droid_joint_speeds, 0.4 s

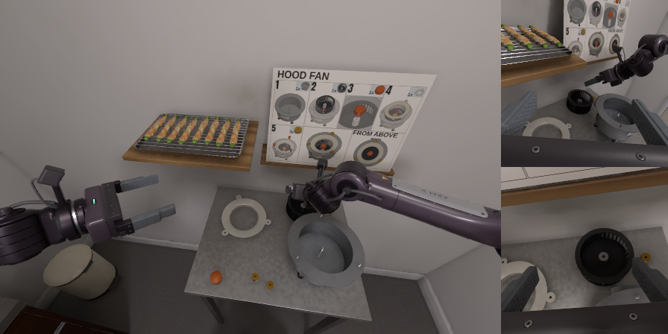R joints 68 52 -83 111 -56 -52 -40, 566 -187 242, 67 -7 -74, -14 -99 -4, 110. L joints -20 34 45 141 -71 18 -111, 393 195 446, 56 -80 -22, -79 -60 14, 110. Torso joints 921. Base. Head 0 44. Camera 137 1 776, 72 0 -70, 0 -100 0

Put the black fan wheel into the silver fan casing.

[0.12, -0.03, -0.19, -0.04, 0.00, -0.14, 0.11, 0.00, 0.00, 0.00, 0.00, 0.00, 0.00, 0.00, 0.00, 0.00, 0.001, 0.000, 0.000, 0.000, 0.00, 0.00]
